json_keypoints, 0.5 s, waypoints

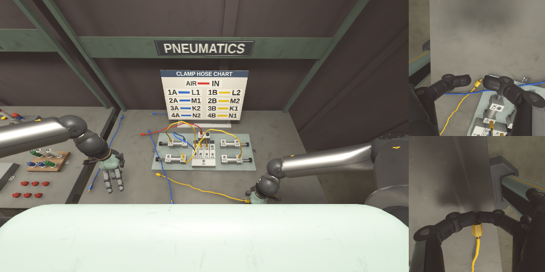R 214 -246 33, -16 2 -99, -98 14 16, 0, tips 0 -9 128, 23 78 145, 0 7 130, -23 77 145. L 345 405 165, -8 0 -100, 99 15 -8, 15, tips 0 17 129, 23 -103 129, 0 -16 131, -23 -100 131. Base. Head 0 57. Camera 123 0 817, 54 0 -84, 0 -100 0
{"right": {"points": [233.0, -248.6, 151.9, 224.0, -247.4, 31.8, 204.4, -244.7, 35.0], "thumb": [0.0, -9.5, 128.4], "index": [23.0, 77.7, 145.0], "middle": [0.0, 6.7, 130.2], "ring": [-23.0, 77.2, 145.1]}, "left": {"points": [354.2, 404.6, 284.3, 362.4, 407.4, 163.3, 327.6, 402.1, 166.0], "thumb": [0.0, 17.3, 129.1], "index": [23.0, -102.7, 128.8], "middle": [0.0, -15.6, 130.5], "ring": [-23.0, -100.1, 131.4]}, "base": [0.0, 0.0, 0.000], "head": [0.000, 0.999]}

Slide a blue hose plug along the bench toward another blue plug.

{"right": {"points": [257.5, -434.2, 151.2, 249.2, -434.1, 31.1, 229.4, -434.6, 34.1], "thumb": [0.0, 7.7, 115.3], "middle": [0.0, -20.3, 106.3], "ring": [-23.0, 77.3, 145.0]}, "left": {"points": [354.7, 404.8, 284.2, 362.9, 407.5, 163.2, 328.0, 402.2, 165.9], "thumb": [0.0, 17.7, 128.8], "index": [23.0, -102.6, 128.9], "middle": [0.0, -15.9, 130.7], "ring": [-23.0, -102.9, 128.7]}, "base": [0.0, -0.1, 0.000]}
